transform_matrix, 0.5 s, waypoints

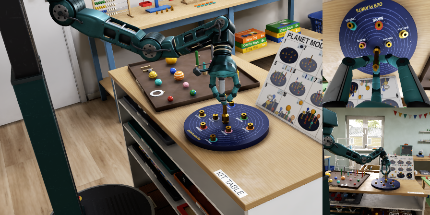R 507 -381 115, -2 -4 -100, 54 84 -5, 14, tips 0 -16 151, 14 8 151, -13 8 150. Base. Camera -9 -1519 755, 22 86 -46, 94 -31 -12
matrix: -0.842 0.540 -0.020 0.507 0.540 0.841 -0.042 -0.381 -0.006 -0.046 -0.999 0.115; gripper: 0.014; thumb: 0.000 -0.016 0.151; index: 0.014 0.008 0.151; middle: -0.013 0.008 0.150
base: 0.000 0.000 0.000

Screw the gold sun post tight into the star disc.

matrix: -0.890 -0.457 0.002 0.506 -0.457 0.890 -0.004 -0.381 0.000 -0.005 -1.000 0.115; gripper: 0.018; thumb: 0.000 -0.018 0.152; index: 0.016 0.009 0.152; middle: -0.015 0.009 0.152
